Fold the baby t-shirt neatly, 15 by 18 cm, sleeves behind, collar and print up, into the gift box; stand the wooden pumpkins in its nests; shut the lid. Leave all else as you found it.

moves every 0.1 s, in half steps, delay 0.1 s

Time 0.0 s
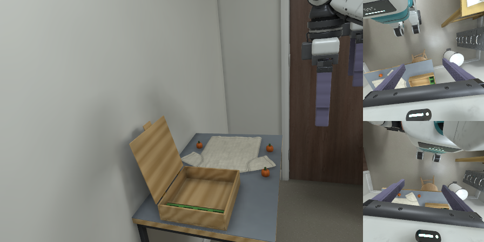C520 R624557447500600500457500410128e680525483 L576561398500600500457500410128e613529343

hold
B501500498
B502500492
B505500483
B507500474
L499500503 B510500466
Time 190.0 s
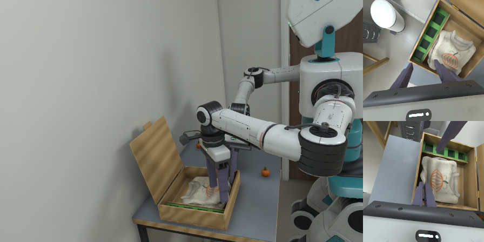C520 R525642458473586457407489536006e575569553 L512628425500600500475500597073e561568368

L497504486498530501500
L497506486500532500500
L498506488500532500500
L498506488500530500505
L498508490500528500500
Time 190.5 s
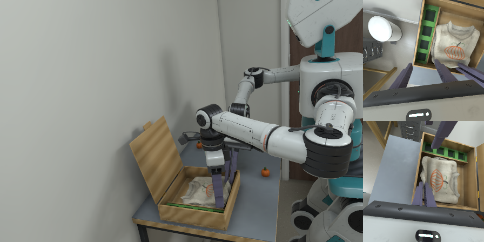C520 R525642458473586457407489536006e575569553 L511629421500600500505500600076e563568367

L498508490500524500500
L499508492500522500500
L500508494500518500500
L500510494500514500500
L500510496500510500500
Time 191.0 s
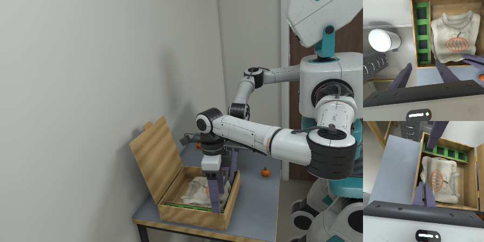C520 R525642458473586457407489536006e575569553 L511631419500600500528500596081e564568366

L501510497500506500500
L500512500500504500500
L500514500500504500500
L500514500
L502516499500502500500
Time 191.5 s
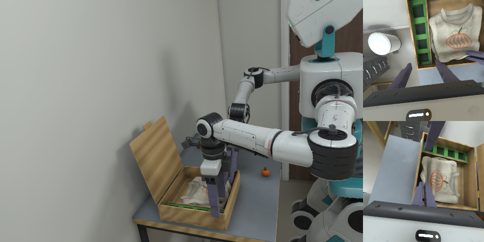C520 R525642458473586457407489536006e575569553 L511635418500600500534500594081e565569366

L500518500
L500520500500502500500
L500518500
L500512500
hold
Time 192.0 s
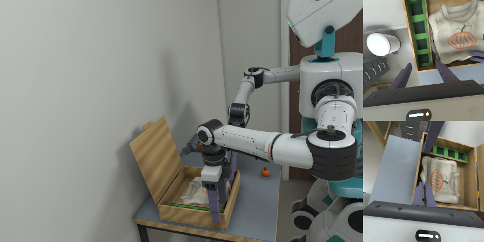C520 R525642458473586457407489536006e575569553 L511640418500600500536500593081e565569366

hold
hold
L500502500
L500506500
L500510500
L500512500501500502500
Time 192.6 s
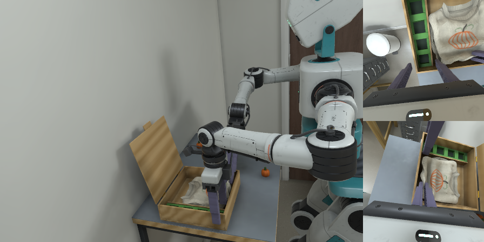C520 R525642458473586457407489536006e575569553 L511641418500600500536500593081e565569366

L500512500
L502512499
L500512500
L500510500
L500510500
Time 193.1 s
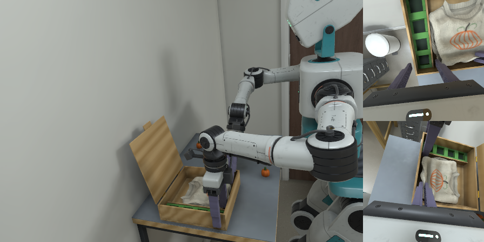C520 R525642458473586457407489536006e575569553 L511644418499600500536500593081e565569366

L500512500
L500512500
L500510500
L500510500
L500510500
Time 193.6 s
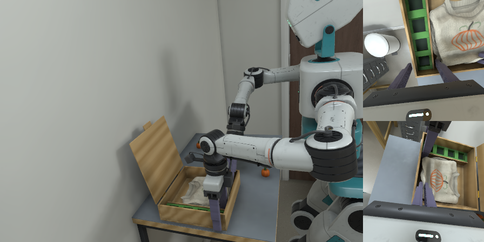C520 R525642458473586457407489536006e575569553 L511647418499600500536500593081e565570366

L498508501
L498506501
hold
L498502501
L497500503
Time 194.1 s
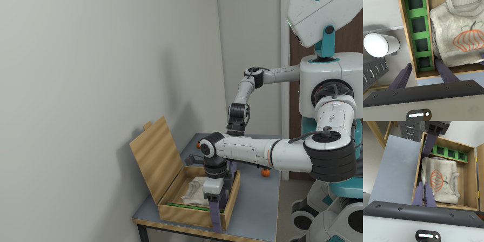C520 R525642458473586457407489536006e575569553 L511649418499600500536500593081e564570366

L493500505
L491500505
L491500505
L489500506
L489500506
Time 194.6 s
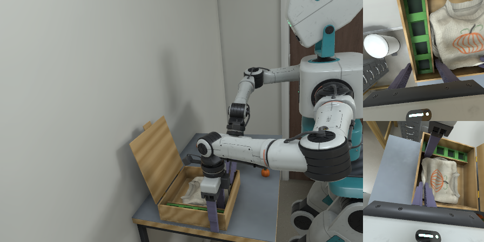C520 R525642458473586457407489536006e575569553 L509649420499600500536500593081e562570367

L489500506
L491500505
L491500505
L489500506
L489500506
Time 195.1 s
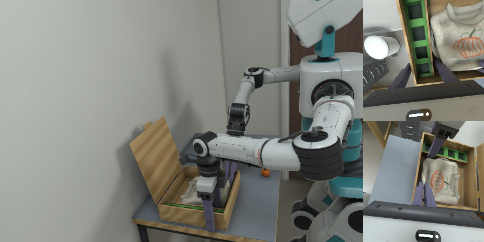C520 R525642458473586457407489536006e575569553 L506649421499600500536500593081e560570369

L491500505
L491500503
L489500504
L489500506
L491500503
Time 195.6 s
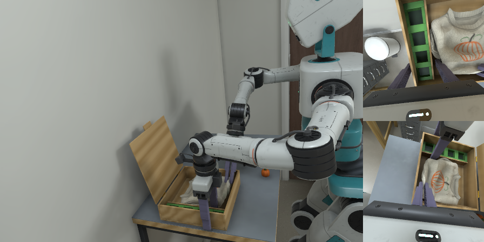C520 R525642458473586457407489536006e575569553 L503649423499600500536500593081e557570370

L491500503
L489500506
L489500506
L489500504501500502500
L489500504
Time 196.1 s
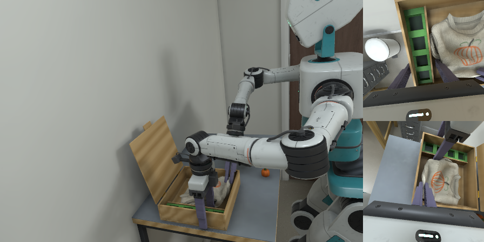C520 R525642458473586457407489536006e575569553 L501649424499600500536500593081e555571372

L489500504501500502500
L489500504
L491500503
L491500503501500502500
L489500504
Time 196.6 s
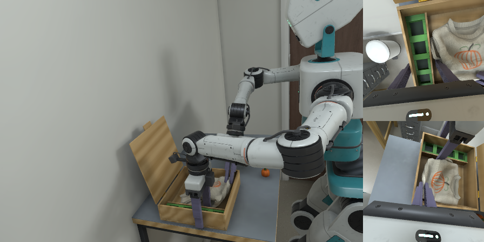C520 R525642458473586457407489536006e575569553 L498649425498600501536500593081e553571374

L489500504501500502500
L489500506
L489500506501500502500
L489500504
L489500504501500502500
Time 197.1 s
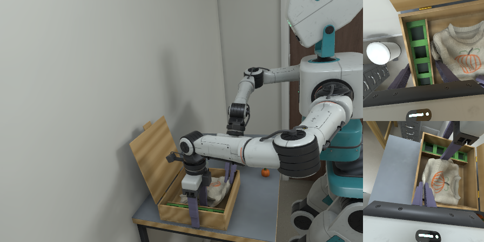C520 R525642458473586457407489536006e575569553 L495649427497600501536500593081e552571375

L489500504
L489500504501500502500
L489500506501500504500
L489500506
L489498504501500502500
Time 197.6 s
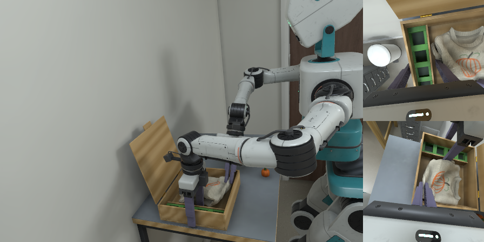C520 R525642458473586457407489536006e575569553 L492649428495600502536500593081e550571376

L489498504501500502500
L489500504501500504500
L489500504
L489500504501500504500
L487500505
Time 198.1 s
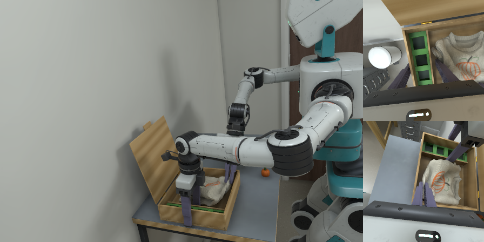C520 R525642458473586457407489536006e575569553 L489649429492600503536500593081e549572377

L489500504501500502500
L489500504501500504500
L489500504
L489500504501500502500
L489500504501500504500
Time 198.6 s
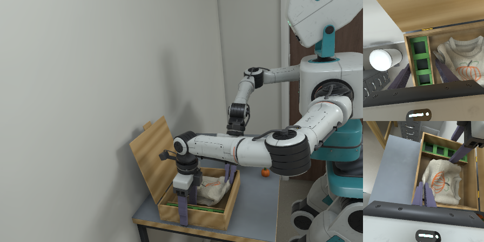C520 R525642458473586457407489536006e575569553 L485649430490599504536500593081e548572378

L489500504
L489498504501500502500
L489500506501500502500
L489500504501500504500
L489500504e495494504
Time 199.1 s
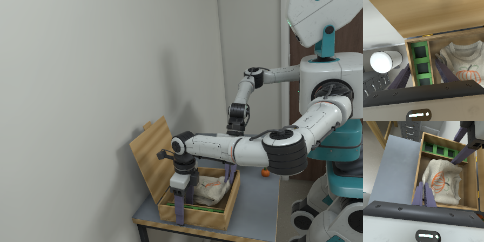C520 R525642458473586457407489536006e575569553 L482649432487599505536500593081e547572379

L489500504501500502500
L489498506501500504500
L493500503
hold
hold
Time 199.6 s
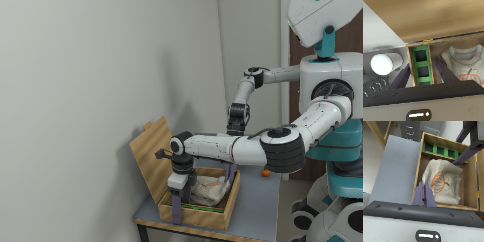C520 R525642458473586457407489536006e575569553 L480649433485599506536500593081e546571380

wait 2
L504500499499500498500
L507500497
L509500497499500498500
L509502497499500496500
L508502499
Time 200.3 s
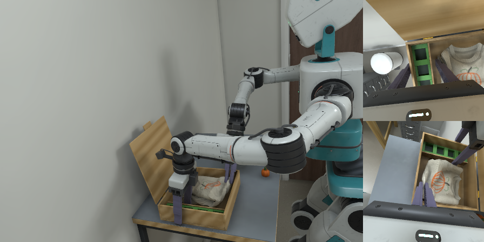C520 R525642458473586457407489535006e575569553 L481649432486599505536500593081e546571380

L508500499499500498500
L509500497
L510500498499500498500
L510500498499500496500
L507500497
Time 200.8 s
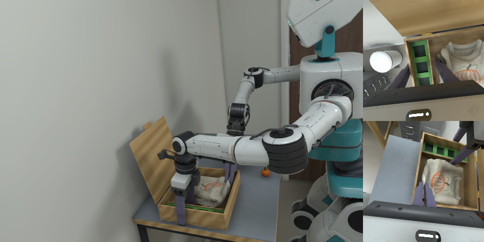C520 R525642458473586457407489536006e575569553 L484649431489599505536500593081e547571379

L507500497499500498500
L509502497499500496500
L509502497
L509500497499500498500
L509500497499500498500
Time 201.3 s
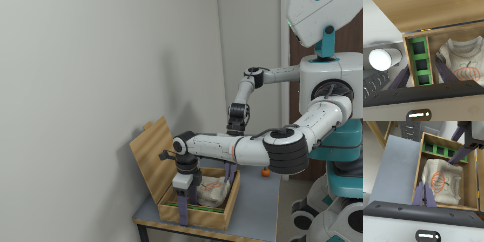C520 R525642458473586457407489536006e575569553 L486649431491600504536500593081e547571379

L509500497499500496500
L509500497
L509500497499500498500
hold
hold
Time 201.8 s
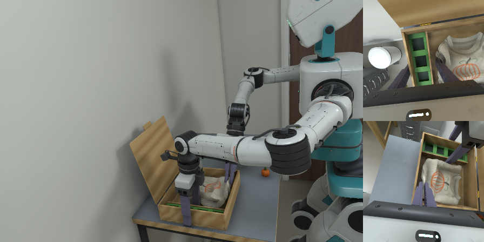C520 R525642458473586457407489536006e575569553 L489649430493600503536500593081e548571378

hold
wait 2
R498500501497500499503 L499500498
R498500501497500499508 L500500494499500498500
R498500501 L499498492
R497500499500500500510 L498498494
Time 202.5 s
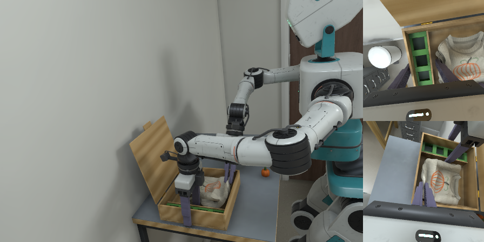C520 R524642458474586456407490536006e575570554 L489649429494600502536500593081e548571378

L499498496
L501496497
L501494497
R499500503 L502490499
R499496503 L500484500
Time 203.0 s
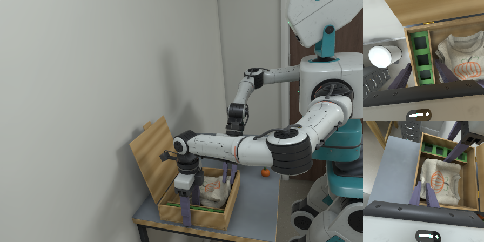C520 R524642458474586456407490536016e575570554 L489648428494600502536500593081e549571377

R501488504499502498500 L500480500
R504480505 L500476500
R503474509 L502472499
R504468511500502500500 L502470499497500499500
R507466512499504498500 L502470499
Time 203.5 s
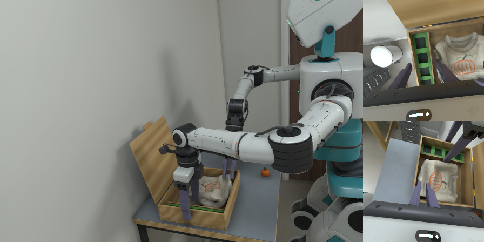C520 R525637460474586456407490537016e575568555 L489641428494600502536500593081e549570377

R507470514 L500472500
R508474516499504498503 L502472499
R510478520499506498500 L502476499499500498500
R511482524501506497504 L503480501
R513484529501510497500 L505482502
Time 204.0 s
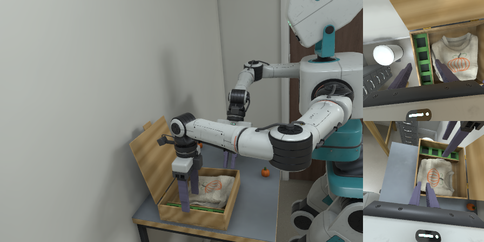C520 R527629465473586457409492541019e576563561 L489634428495600501536501593081e549569377

R517484534501512497500 L507484506499500498500
R520484542501516497500 L510484509
R521486545501518497500 L513484512499500498500
R522486547503518497500 L516484515499500496500
R522488547503520497504 L518486519
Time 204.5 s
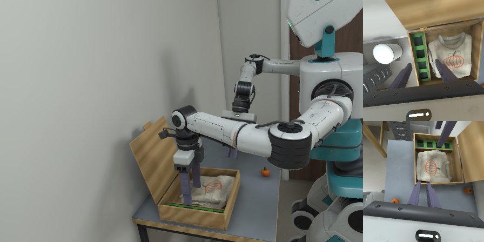C520 R532625475469587462416493553020e580557569 L492629430497600501536501593081e549568377

R520490548503520497500 L519488523499500498500
R522490547502520495500 L522486524499500498500
R520490544502520495500 L522488526
R519494540502520495500 L522490524499500496500e493490509
R516494537502518495500e515480518 L522492524
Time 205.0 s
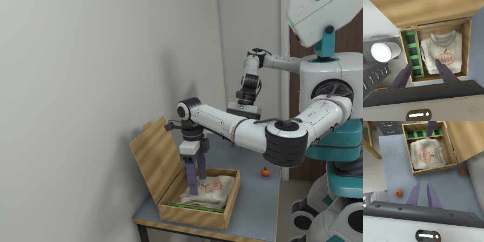C520 R538622488465589470428495569024e584551578 L498626436498600500536501593081e547567379

R516494537502518495503e514480516 L520492525
R515496535502518495500e513488517 L518496521
R513496534502518495500e512490515 L518498519501500497500
R510496533500518496500e514488514 L518498519
R510496533500518494500 L517498517
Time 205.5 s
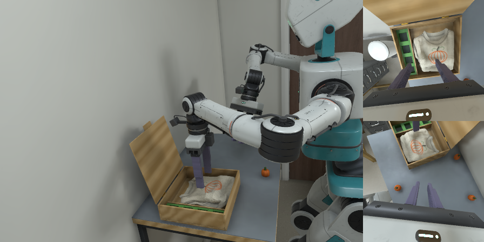C520 R542620498465591478441497580027e588547583 L503624442500600500536500593081e545565381

R510496533502518493500 L514500516
R509496531502518495503 L514500516
R509496531500520496500 L516500515
R507498531500520494500 L514500516
R507498530500518494500 L514500516
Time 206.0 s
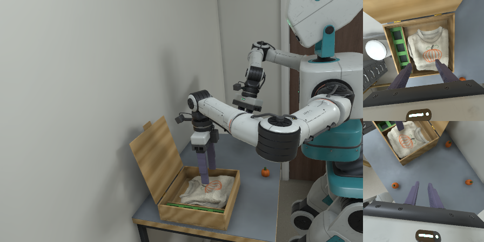C520 R545620507466593484456499590030e592545587 L508624447500600500536500593081e544565382

R506500528500518496500 L513500512
R504500516501512497500 L509500507
hold
R500500500
hold
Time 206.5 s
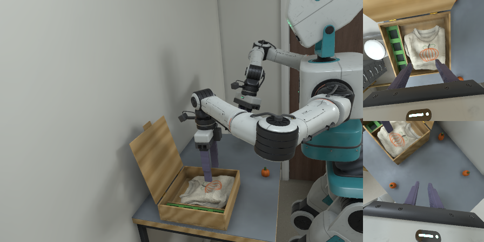C520 R545619512467594488466500594030e594544589 L510624449501600500536500593081e544565383

R499500498 L500500500500498500495
R495500487498494501500 L499500498500488500500
R490500474498486501500 L500500494501478502490
R487500471499484503500 L501502491501472502500
R486500469500486504503 L504502492500472500492
R486502469498486505500 L504500492500472500500
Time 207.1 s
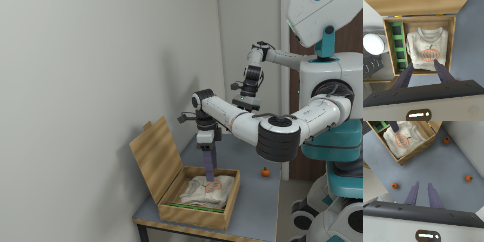C520 R544619507468593485459500591030e592545587 L510624448500600500522500598071e545565382

R489502470497484503500 L502502493500472500496
R487502471497484503500 L502502493500472500500
R486502469497486503500 L502502495500474500496
R486502469499486503500 L504502494500474500500
R486502469499484503500 L502502493500472500496
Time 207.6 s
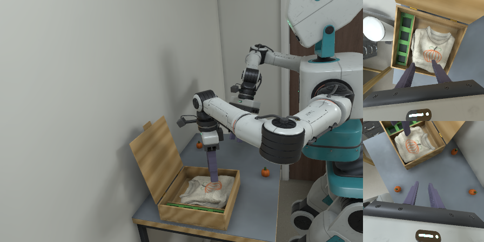C520 R540620499467592478446501584033e588548583 L511625446500600500496500600057e546566380

R486502467497484503500 L502502493499472498500
R486502467497484503500e490504485 L502502495499472498497
R484504468497484503500 L502502495500472500500
R483504466497484503500 L504504494500472500497
R482506464497482503500 L503504497500472500500
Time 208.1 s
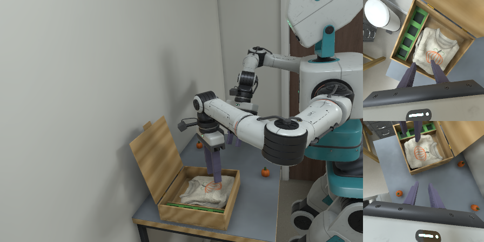C520 R536621490469591472434501575033e585550578 L511625445500600500469500595050e547566379

R482506462497482503500 L503504497500470500497
R482506462497482503500 L504504494500468500500
R483508459497480503503 L504504494500466500500
R481510460495480504500 L505506496500466500500
R482510462495482504500 L505508496500466500495e507494495
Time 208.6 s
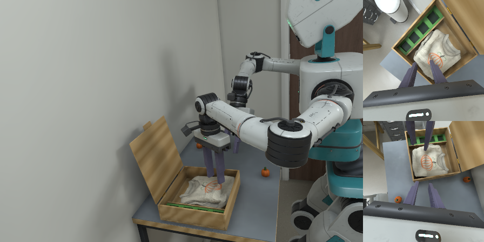C520 R531623479472589464421501562033e581555571 L512626443500600500442500581044e548567378

R482510464497484503500 L505508496500466500500
R483510466497484503500 L503506497500466500500
R484512468496484501500 L502508495500468500500
R485512471498486501500 L503510497500470500500
R489512476498490501500 L505510496500474500500
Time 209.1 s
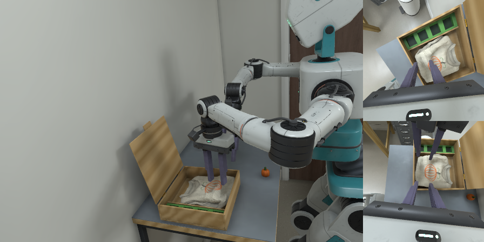C520 R526626469477587457412501548036e577562564 L513629442500600500419500558039e550566376

R493512481499492503500 L503510497500478500497
R494514485501494502500 L501510497500484500500
R493516488500496500500 L502512499500488500500
R494516489500496500500 L502512499500492500500
R495514491500496500500 L502512499500494500500
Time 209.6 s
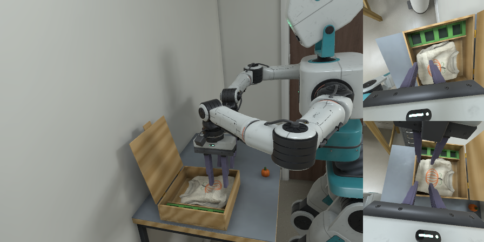C520 R524629464480587455409500541036e576566559 L514632441500600500409500541039e551567376

R497516491500496500500 L502514499
R497518491500496500500 L500516500499498498500
R497518491 L500516500500496500500
R495518493500498500500 L500516500
R498520494 L502518499500498500500
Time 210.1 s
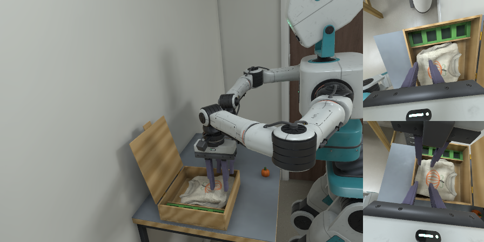C520 R522634461482587454407500538036e575569555 L514636441500600500407500537036e551568376

R498520494500498500500 L502520499
R499522496 L500520500500498500500
R499522498 L500518500
R500512500 L500512500
hold
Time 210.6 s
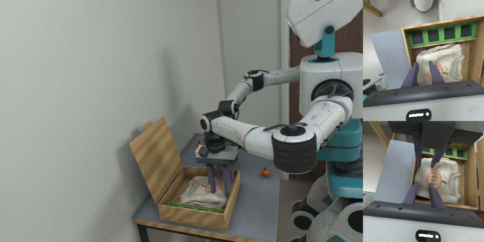C520 R522640460483587454407501536036e575573553 L515641441500600500407500536036e551569376

hold
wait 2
R500502500 L500502500
R500508500 L500506500
R500512500498498501500 L500510500
R500512500498498501497 L500512500
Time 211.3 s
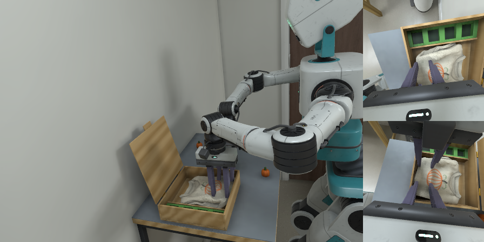C520 R522641460482587454407500536036e575573554 L515642441500600500407500536036e551569376

R500512500500500500509 L500512500
R500510500 L500512500
R500510500501500502500 L500512500
R500512500 L500510500
R500512500 L500510500
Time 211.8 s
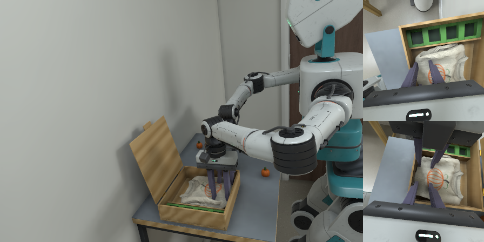C520 R522644460482587453407500536035e575575554 L515645441500600500407500536036e550570376

R500508500 L500508500
hold
hold
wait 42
R499502498 L500502500
R499504498 L500504500
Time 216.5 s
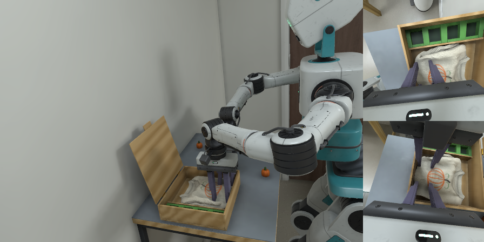C520 R522646460482587453407500536035e575576554 L515647441500600500407500536036e550571376

R499504498
R499504498 L500502500
R499506498 L500504500
R499506498
R499504496
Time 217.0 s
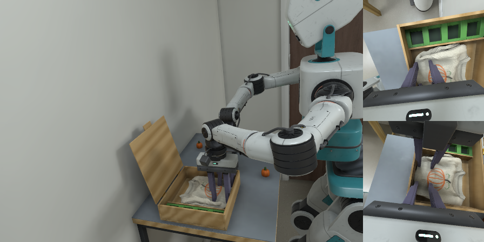C520 R522647459482587453407500536035e575577553 L515648441500600500407500536036e550571376

R499504498500500500497 L500502500500500500496
R497504499 L498504501
R497504499500500500490 L498504501500500500490
R497504499500500500490 L498504501
R496504501500500500497 L498504501500500500496
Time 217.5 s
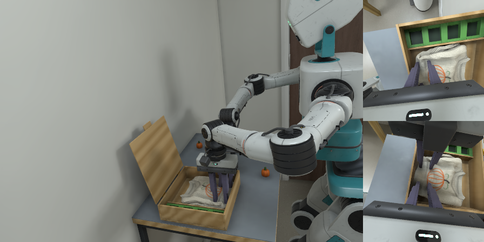C520 R521647459482586453407500536026e575577552 L514648441500600500407500536026e550571376

L496504501
R496504501500500500495 L496502500500500500495
R494504502 L496502501
R494504502500500500494 L498504501500500500495
L497504499
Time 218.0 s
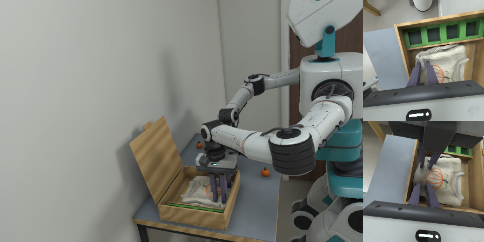C520 R521647459482586453406500535014e575577552 L514648442500600500407500536014e550571376

R496504501500500500495 L497504499499500498496
R494504502 L496504500
R494504502502502499497 L496506501500500500496
R494504502
L496504500
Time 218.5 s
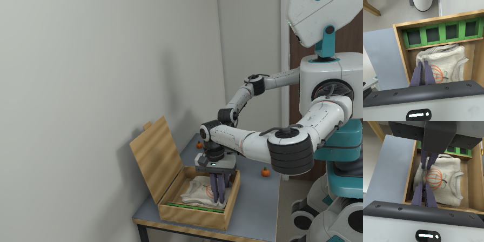C520 R520647459482586453407500536009e575578552 L513648442500600500407500536009e549571377

R495506504500500500500
L496506500
hold
R496506501
L498504501
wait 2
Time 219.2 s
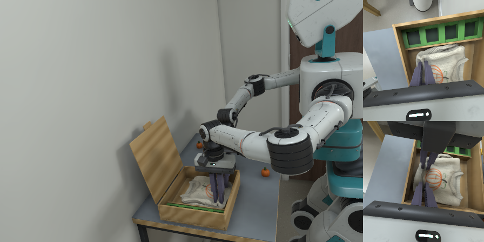C520 R520647459482586452407500536009e575578552 L513648442500600500407500536008e549571377

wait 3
R496494501 L496494500
R494484502 L494484500502502499500
R494476502498502501500 L494476502
R496470501 L496470501
R496466501498500501500 L496468501
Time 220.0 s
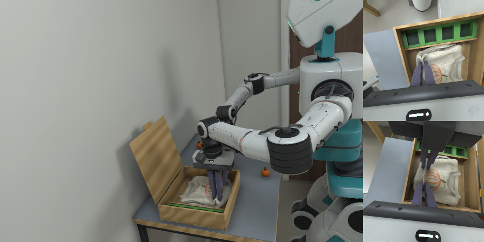C520 R519643460481586452407500536008e575576552 L512644442500600500407500537008e549570377

R494466502 L494466502
R494464502498500501500 L497464503
R496462501 L497462503
R496458501 L494458502
R494456502 L494456502
